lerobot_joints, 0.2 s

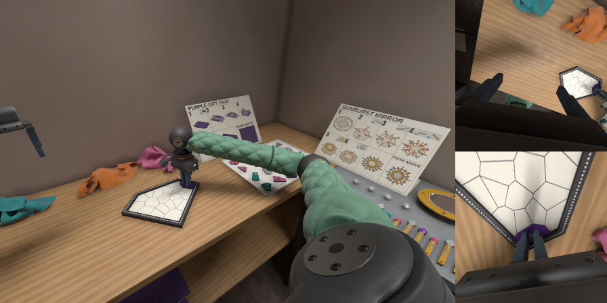R joints 45 63 -42 111 -106 102 -61, 695 -441 30, 0 0 -100, 99 16 0, 11. L joints 105 25 -89 92 -77 96 -112, 788 -9 295, 0 0 -100, 0 -100 0, 110. Torso joints 546. Base. Camera 124 -71 551, 59 -64 -49, -74 -68 1
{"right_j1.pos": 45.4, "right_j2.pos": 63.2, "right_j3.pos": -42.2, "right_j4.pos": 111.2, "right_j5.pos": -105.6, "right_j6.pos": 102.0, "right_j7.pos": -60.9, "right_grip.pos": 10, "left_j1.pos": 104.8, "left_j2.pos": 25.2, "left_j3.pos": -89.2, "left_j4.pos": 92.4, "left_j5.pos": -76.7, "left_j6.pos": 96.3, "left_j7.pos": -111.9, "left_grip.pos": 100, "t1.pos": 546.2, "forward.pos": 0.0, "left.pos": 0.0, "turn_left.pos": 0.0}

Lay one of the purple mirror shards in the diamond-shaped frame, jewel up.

{"right_j1.pos": 45.3, "right_j2.pos": 63.2, "right_j3.pos": -42.2, "right_j4.pos": 111.2, "right_j5.pos": -105.5, "right_j6.pos": 101.9, "right_j7.pos": -61.0, "right_grip.pos": 24, "left_j1.pos": 104.8, "left_j2.pos": 25.2, "left_j3.pos": -89.2, "left_j4.pos": 92.4, "left_j5.pos": -76.7, "left_j6.pos": 96.3, "left_j7.pos": -111.9, "left_grip.pos": 100, "t1.pos": 546.1, "forward.pos": 0.0, "left.pos": 0.0, "turn_left.pos": 0.0}
